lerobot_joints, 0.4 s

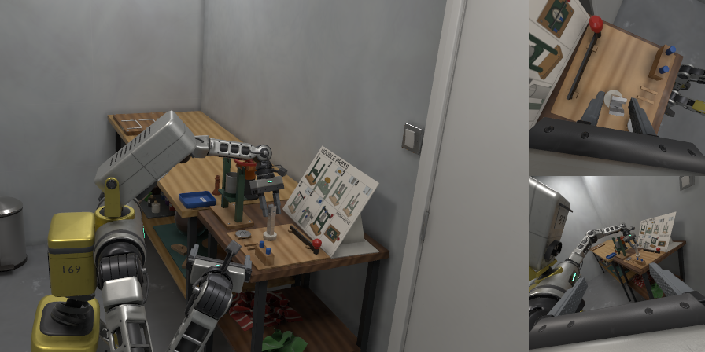R joints 7 50 48 124 -40 86 -17, 275 -269 1110, 25 97 -7, 95 -26 -15, 110. L joints -59 138 38 54 -30 74 -76, 572 353 931, 15 -39 -91, -94 -35 0, 44. Torso joints 296. Base. Camera 41 -1432 1746, 25 91 -34, 97 -24 7
{"right_j1.pos": 7.0, "right_j2.pos": 50.0, "right_j3.pos": 48.1, "right_j4.pos": 123.8, "right_j5.pos": -40.4, "right_j6.pos": 85.5, "right_j7.pos": -17.0, "right_grip.pos": 100, "left_j1.pos": -59.2, "left_j2.pos": 138.2, "left_j3.pos": 37.9, "left_j4.pos": 53.9, "left_j5.pos": -29.6, "left_j6.pos": 74.1, "left_j7.pos": -76.3, "left_grip.pos": 40, "t1.pos": 295.5, "forward.pos": 0.0, "left.pos": 0.0, "turn_left.pos": 0.0}

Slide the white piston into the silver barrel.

{"right_j1.pos": 7.0, "right_j2.pos": 50.0, "right_j3.pos": 48.1, "right_j4.pos": 123.8, "right_j5.pos": -40.4, "right_j6.pos": 85.5, "right_j7.pos": -17.0, "right_grip.pos": 100, "left_j1.pos": -59.4, "left_j2.pos": 138.3, "left_j3.pos": 38.0, "left_j4.pos": 53.6, "left_j5.pos": -29.5, "left_j6.pos": 74.0, "left_j7.pos": -76.4, "left_grip.pos": 3, "t1.pos": 295.5, "forward.pos": 0.0, "left.pos": 0.0, "turn_left.pos": 0.0}
